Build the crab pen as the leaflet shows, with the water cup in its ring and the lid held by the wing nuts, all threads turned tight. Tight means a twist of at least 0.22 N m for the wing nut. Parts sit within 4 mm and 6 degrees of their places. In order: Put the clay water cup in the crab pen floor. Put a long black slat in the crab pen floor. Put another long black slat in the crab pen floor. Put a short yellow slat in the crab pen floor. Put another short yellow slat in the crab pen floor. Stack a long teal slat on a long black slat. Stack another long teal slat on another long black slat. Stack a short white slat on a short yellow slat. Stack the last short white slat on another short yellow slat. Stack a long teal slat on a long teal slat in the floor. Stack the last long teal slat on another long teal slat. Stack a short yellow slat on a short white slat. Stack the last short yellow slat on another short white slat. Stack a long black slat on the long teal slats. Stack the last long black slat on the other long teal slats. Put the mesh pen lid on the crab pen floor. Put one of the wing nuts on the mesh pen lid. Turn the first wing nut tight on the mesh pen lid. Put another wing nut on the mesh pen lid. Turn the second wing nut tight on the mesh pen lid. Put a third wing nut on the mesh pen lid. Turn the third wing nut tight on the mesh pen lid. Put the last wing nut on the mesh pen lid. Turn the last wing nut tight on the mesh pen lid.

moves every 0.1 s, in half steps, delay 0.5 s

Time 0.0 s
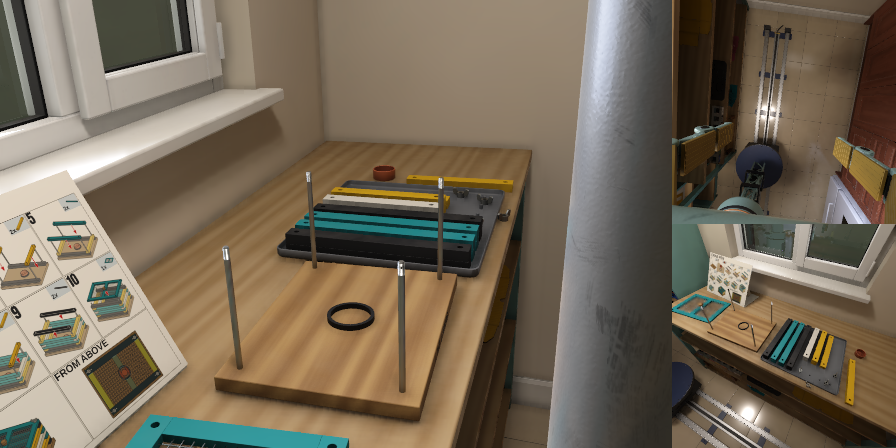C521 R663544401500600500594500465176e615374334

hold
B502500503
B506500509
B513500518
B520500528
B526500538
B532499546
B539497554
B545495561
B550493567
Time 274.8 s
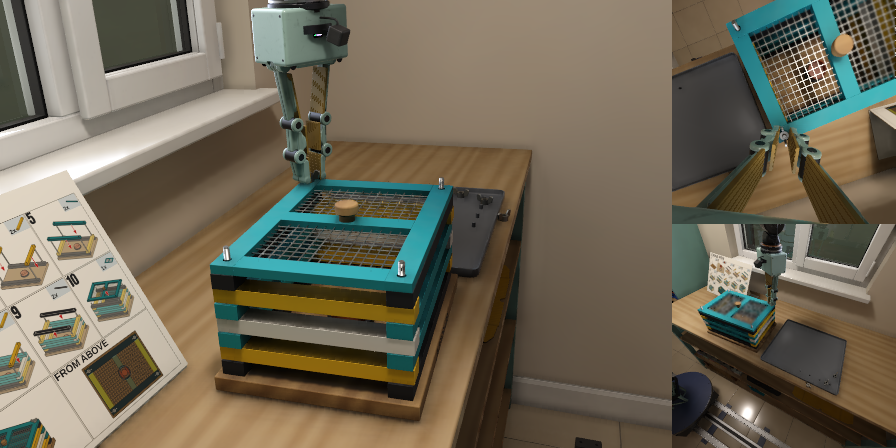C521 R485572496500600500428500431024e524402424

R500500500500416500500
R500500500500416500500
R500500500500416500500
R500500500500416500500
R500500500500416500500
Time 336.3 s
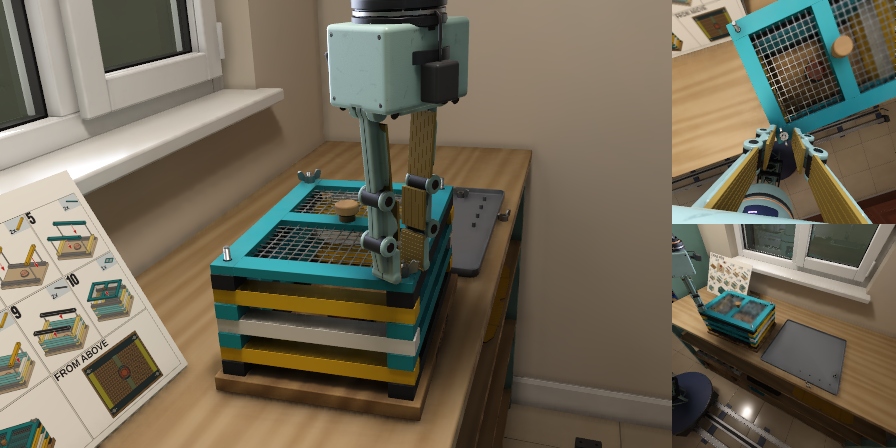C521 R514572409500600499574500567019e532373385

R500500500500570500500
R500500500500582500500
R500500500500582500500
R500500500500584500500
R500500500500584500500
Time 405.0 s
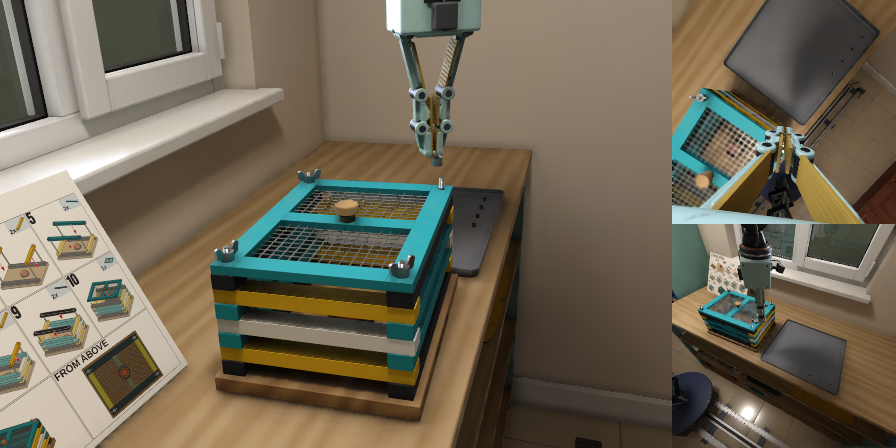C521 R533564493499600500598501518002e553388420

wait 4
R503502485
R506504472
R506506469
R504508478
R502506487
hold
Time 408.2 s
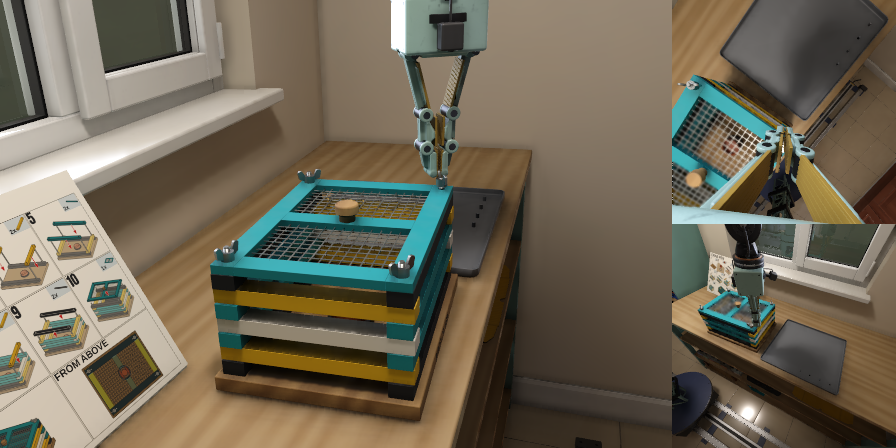C521 R534570487500600500598500518002e553389421

R501500497500502500500
R502502492500506500500
R504504482502512499500
R506506472502520499500
R505506470500522500500
R504506478498516501500
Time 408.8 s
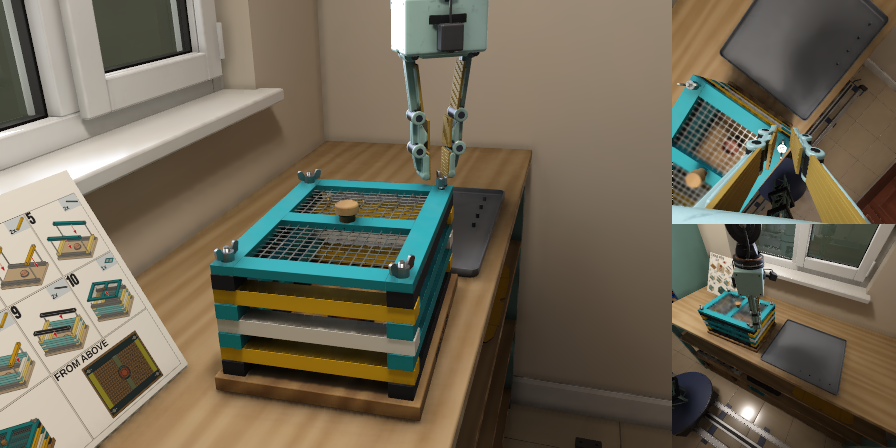C521 R534570487500600500598500518026e553389421

R502504487498510501500
hold
hold
R500500500500500500474
hold
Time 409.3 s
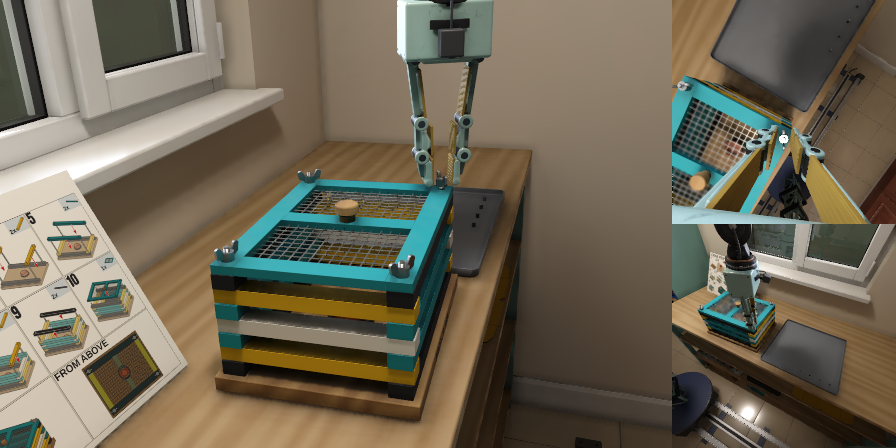C521 R535571482500600501600500504026e553388419

hold
hold
hold
hold
hold
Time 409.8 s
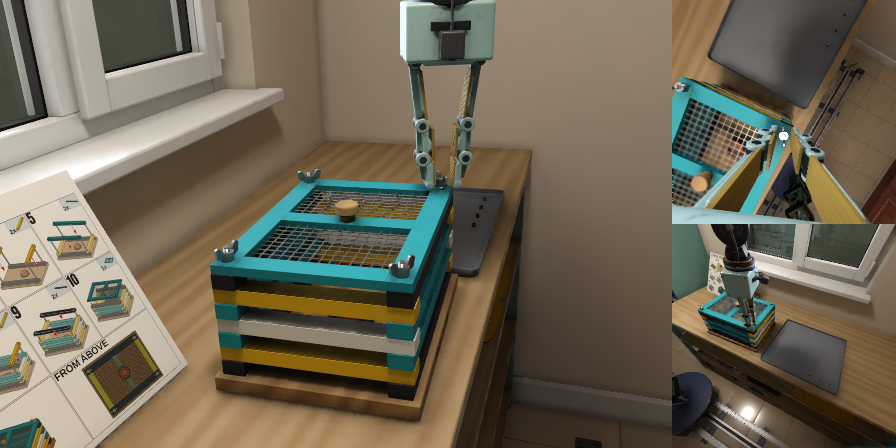C521 R536571480499600500600501501026e553388419

hold
R500500500499532498500
R500500500499566498500
R501500502500580500500
R501500502501582502500
R503500501500582500500
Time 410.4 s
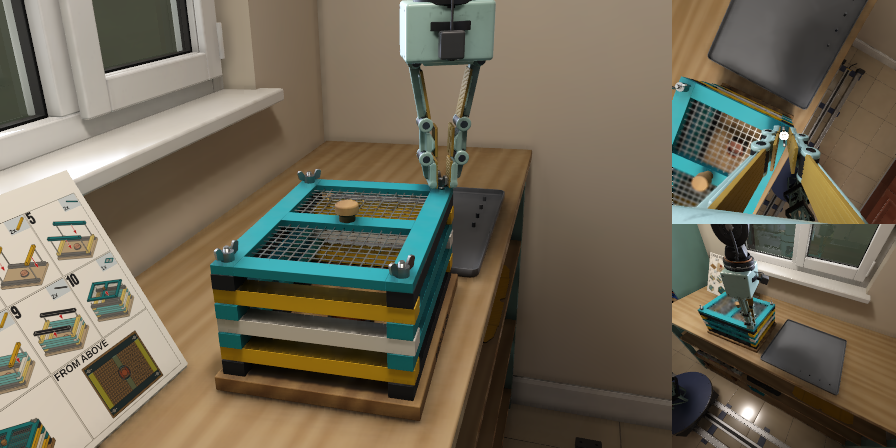C521 R535571480499600500600501501015e553388419

R503500501499580498500
R503500501500580500500
R503500501500582500500
R503500501499582498500
R502500499499582498500
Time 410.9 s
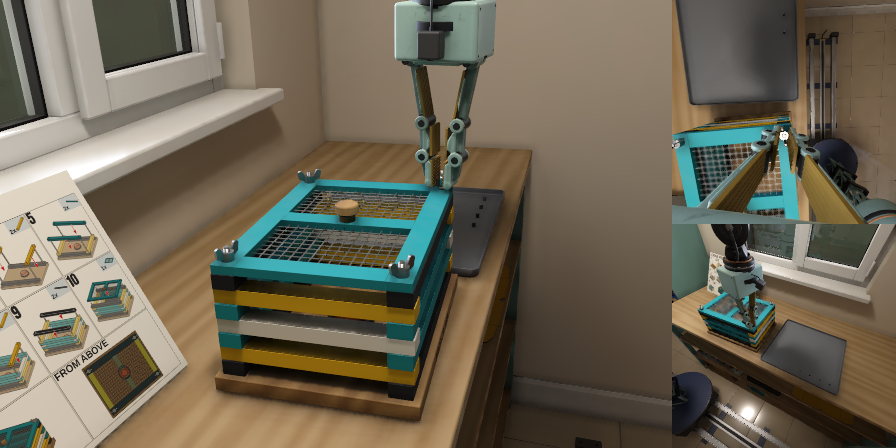C521 R535572480500600500578500437015e553388419

R502500499500582500500
R502500499500582500500
R504500498500580500500
R504500498500582500500
R504500498499584498500
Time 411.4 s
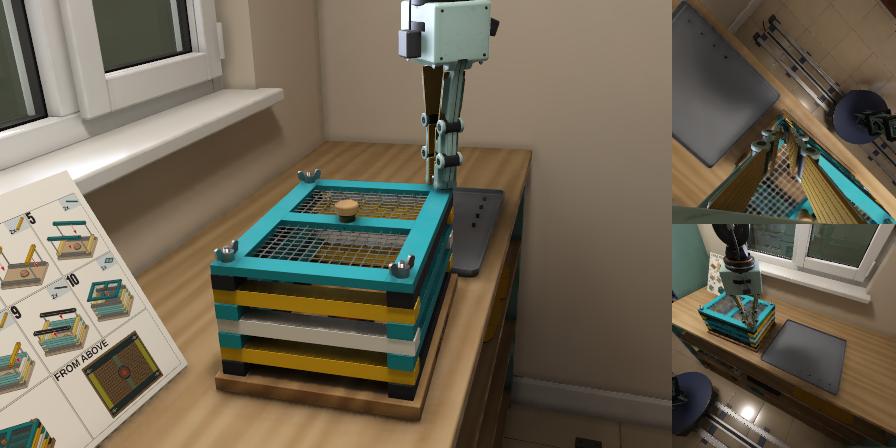C521 R535572481500600500522500402015e553388419

R504500498499584498500
R504500498500584500500
R504500498500574500529
R504500498499516498500
R501500497499452498500
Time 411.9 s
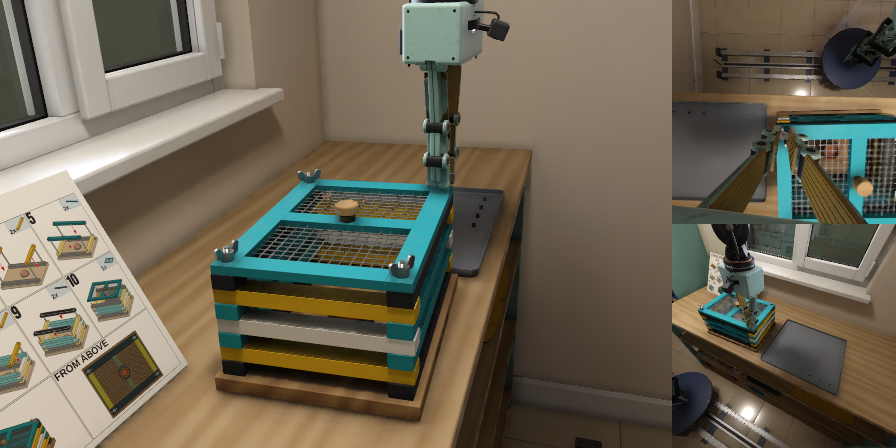C521 R535572481500600501449500414015e553388419

R500500500500420500500
R500500500500416500500
R500500500500416500500
R500500500500416500500
R500500500500416500500
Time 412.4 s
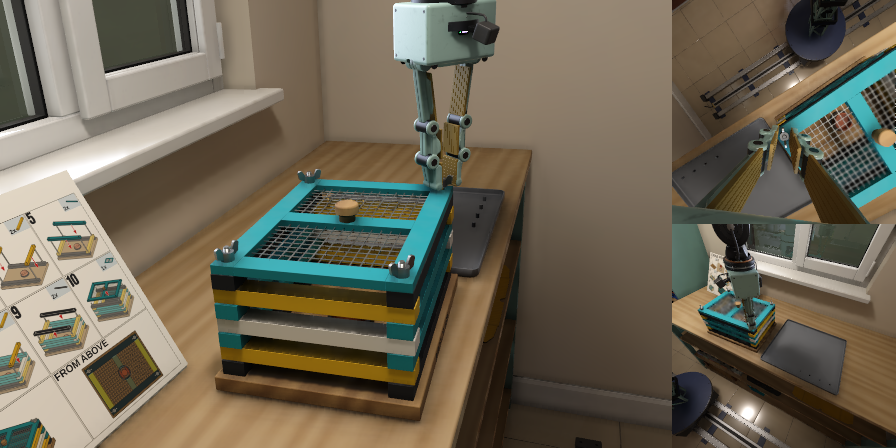C521 R536572481501600500417501445029e553388419

R500500500500416500500
R500500500500416500500
R500500500500416500500
R500500500500416500500
R500500500499416498500
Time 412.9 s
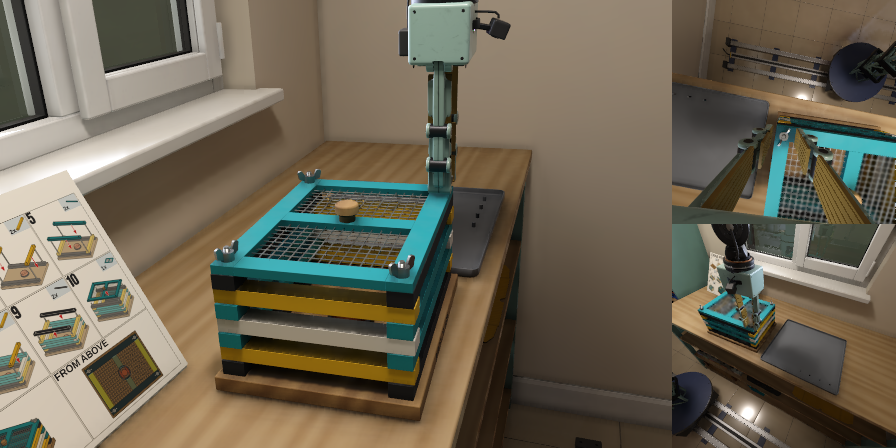C521 R536572481500600501487501401044e553388419

R500500500499416498500
R500500500500416500500
R500500500500416500500
R500500500500416500500
R498500501500416500500
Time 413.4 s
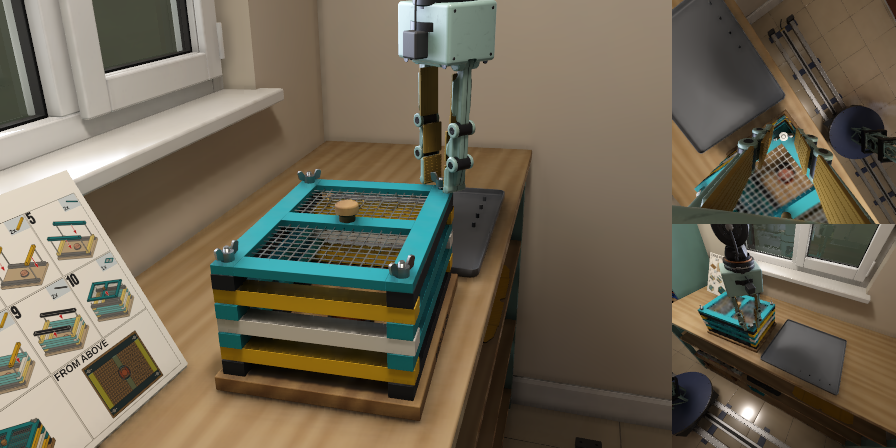C521 R536572481500600501554501416044e553388419

R500500500500418500500
R500500500500418500500
R500500500500416500500
R500500500500416500500
R500500500500416500500
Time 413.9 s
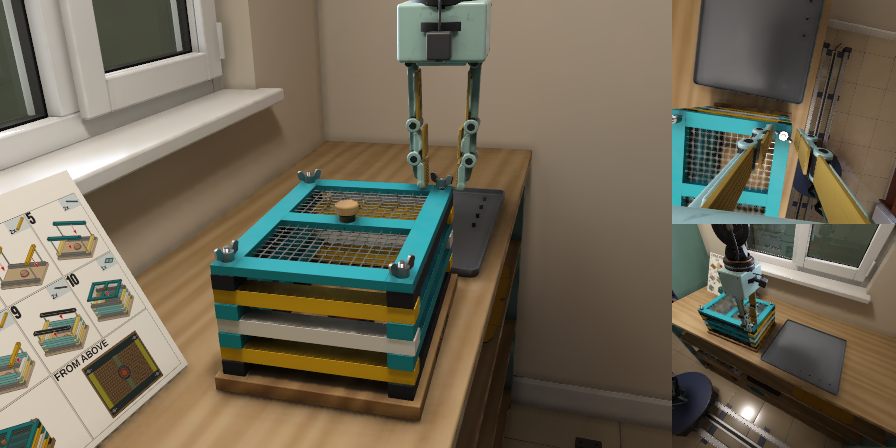C521 R536572481500600500599500487044e553388419

R500500500500416500500
R500500500500416500500
R500500500500416500500
R500500500500416500500
R500500500500416500500
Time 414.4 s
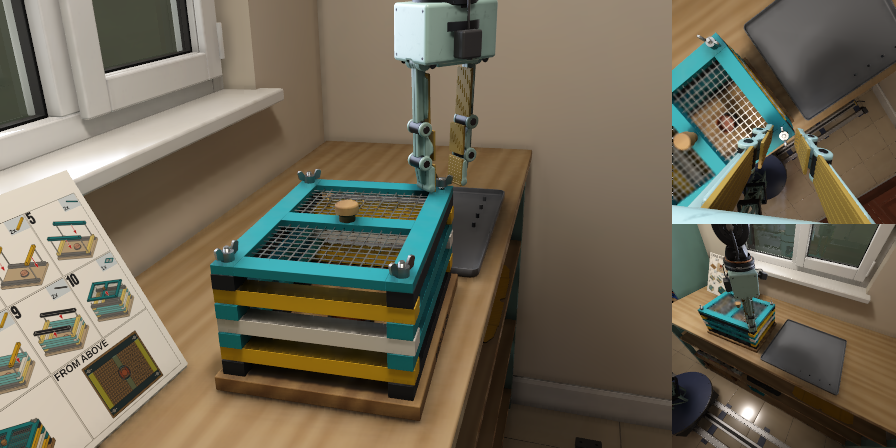C521 R536572481500600500580500560044e553388419

R500500500500416500500
R500500500500416500500
R500500500500416500500
R500500500500416500500
R500500500500418500500
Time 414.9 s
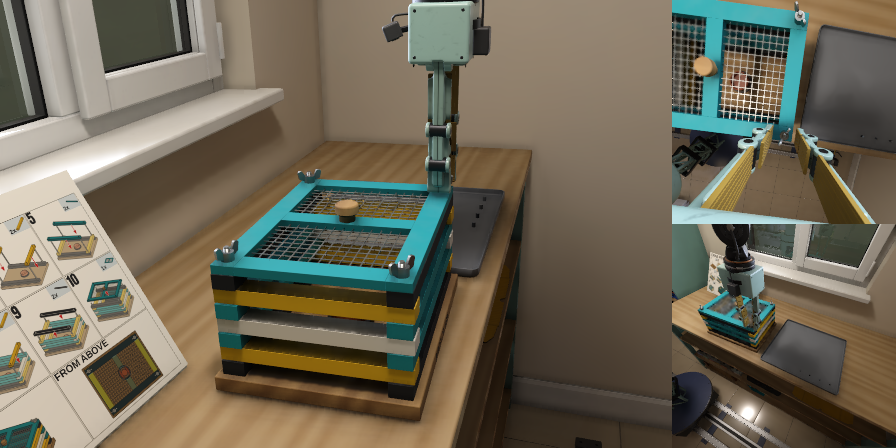C521 R536572480499600500523500597044e553388419

R500500500500418500500
R500500500500416500500
R500500500500416500500
R500500500500416500500
R500500500500416500500
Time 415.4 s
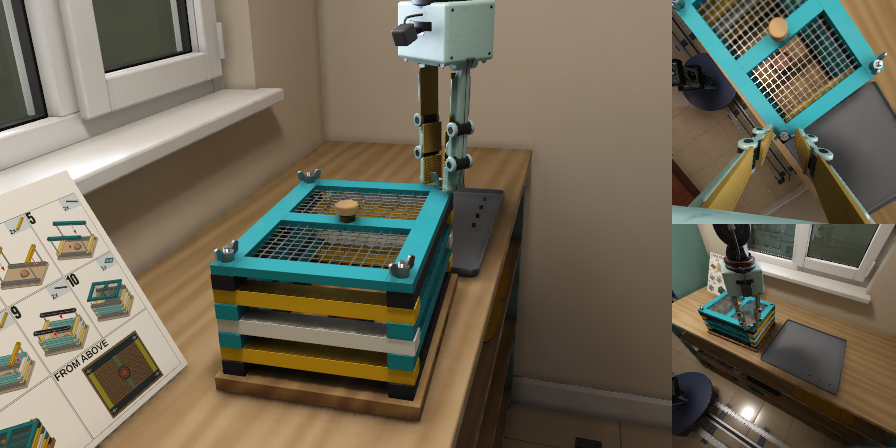C521 R536572481500600499448500585044e553388419

R500500500500426500460
R500500500500446500460
R500500500500468500460
R500500500501488502461
hold
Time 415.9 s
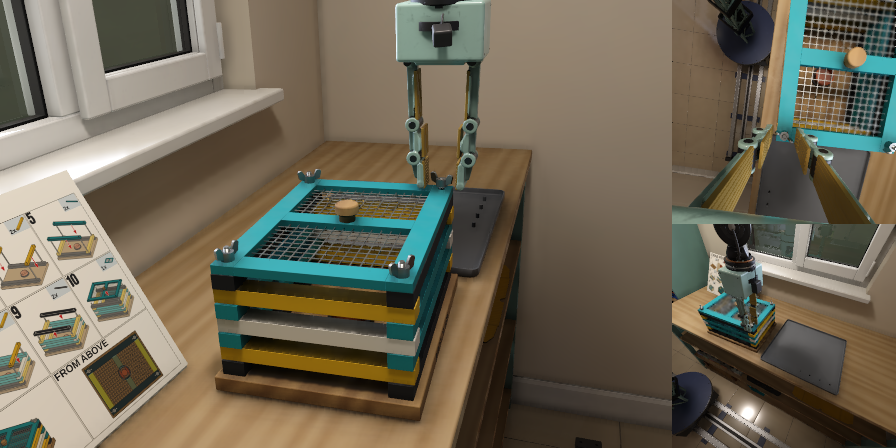C521 R536572481500600499403500524044e553388419

hold
hold
hold
R502500499500534500500
R502500499499568498500
